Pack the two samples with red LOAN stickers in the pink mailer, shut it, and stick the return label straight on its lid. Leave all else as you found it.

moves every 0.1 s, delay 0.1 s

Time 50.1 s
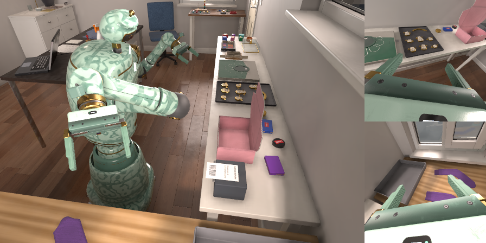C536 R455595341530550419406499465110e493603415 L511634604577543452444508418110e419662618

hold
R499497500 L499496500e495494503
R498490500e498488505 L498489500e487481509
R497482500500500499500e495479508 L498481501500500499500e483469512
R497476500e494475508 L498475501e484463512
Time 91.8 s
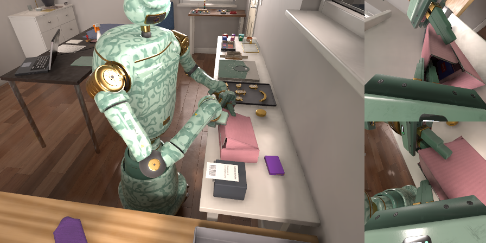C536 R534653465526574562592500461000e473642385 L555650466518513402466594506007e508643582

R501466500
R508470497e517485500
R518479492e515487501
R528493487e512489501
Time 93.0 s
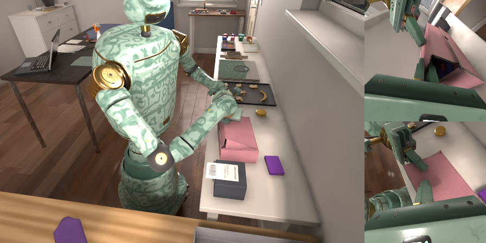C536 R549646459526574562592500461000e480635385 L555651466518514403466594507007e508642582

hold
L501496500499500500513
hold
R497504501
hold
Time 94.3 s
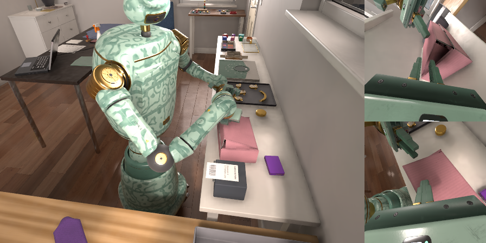C536 R548647459526574562592500461000e480635385 L557647484517513402466594507020e497635592

L501486511
L500493504
L500498501
hold
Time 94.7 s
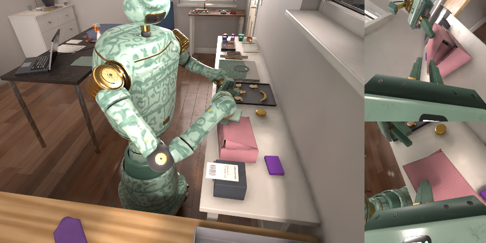C536 R548647459526574562592500461000e480635385 L557643488517513402466594507020e496633594

hold
R497506500
R494512500
R492519500
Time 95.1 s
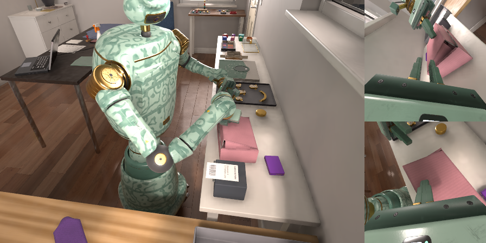C536 R547649459526574562592500461000e479637385 L557643488517513402466594506020e496633594

R493521501
R495518501
R497513500
R498509500
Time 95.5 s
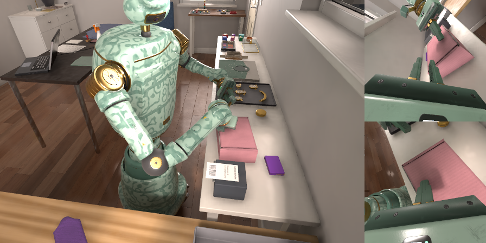C536 R545657459526574562592500461000e475640385 L557643488517513402466594506020e496633594

R499506500
hold
hold
R498491499501502503536e502500501 L502500498502499503492
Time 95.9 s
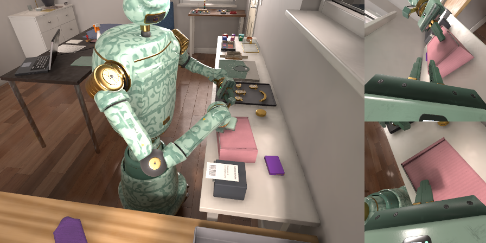C536 R545657459527574562592500461000e474641385 L557643488517513402466594506020e496633594

R496476498505505505500 L503500496505498507500
R491466492510509507500 L504500495507497510500
R483467485514512509500 L504501494508497512500
R474471477517514511500 L504501493509497513500
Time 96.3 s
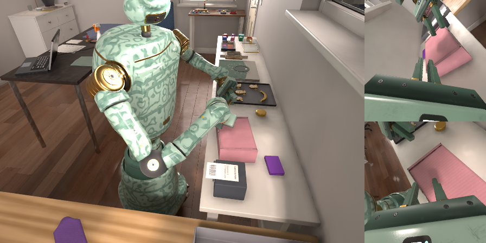C536 R541646455527568568586515451036e471641383 L559643486518524405453587513012e508622598

R469476470518515512500e462514489 L504501492509496514500
R466480465518515512500e454515490 L504500492509496515500e544453497
R466485463518515512500e451513492 L503500493508497515500e528476493
R466490461518515512500e447511494 L504501494509496514500
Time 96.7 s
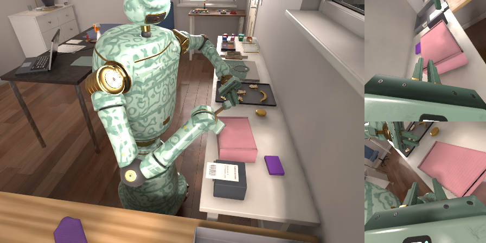C536 R528637440532554577568543441036e453647378 L561644483516540410435573521012e525605598

R466494458518515512500e445510498 L505501494509496514500
R468498456518515512500e445507502 L504501493509496515500
R470502455518516512500e447505506 L504501492510496515500
R473506455518516512500e452503510 L504501493510496514500
